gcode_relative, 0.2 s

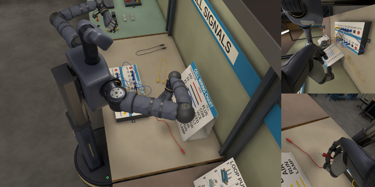R 352 -284 150, 9 -23 -97, -99 -14 -6, 0, tips 18 36 105, 19 56 107, 7 45 62, -10 43 55, -22 42 51. L 387 391 292, 59 -53 -61, 65 76 -4, 13, tips 17 -27 106, 17 -67 108, 7 -43 74, -10 -40 66, -22 -40 59. Base. Camera -223 -896 1385, 33 52 -79, 85 -52 1

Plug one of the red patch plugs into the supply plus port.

T1 G91 G1 X16.6 Y52.7 Z7.7 A4.4 B-0.2 C-2.2 S0.0
T2 G91 G1 X0.0 Y0.0 Z0.0 A0.0 B0.0 C0.0 S13.5
